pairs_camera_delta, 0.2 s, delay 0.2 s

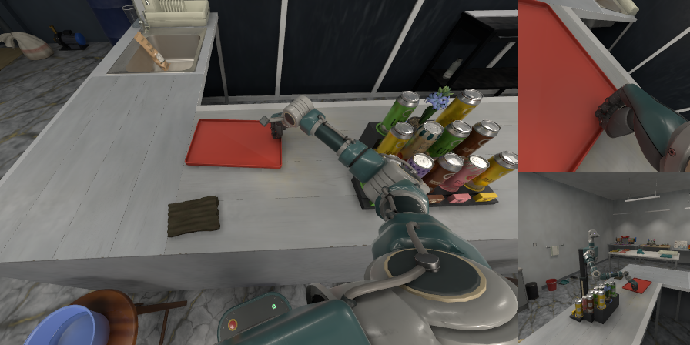R 73 -146 806, 0 58 81, -30 -78 55, 0, tips 14 45 120, 24 50 125, 4 49 125, -10 41 60, -22 41 54. Base. Head -20 54. Camera 591, 0 -58 -81

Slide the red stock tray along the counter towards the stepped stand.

position x=+0 y=-5 z=-7 rotation rx=-0.1 ry=+0.2 rz=-0.2 grip=+1 thumb thumb_x=-1 thumb_y=-3 thumb_z=+1 index index_x=+0 index_y=+0 index_z=+0 middle middle_x=+0 middle_y=+1 middle_z=+0 ring ring_x=+0 ring_y=+0 ring_z=+0 little little_x=+1 little_y=+0 little_z=+0 | base forward=+0 left=+0 turn_left=+0.0
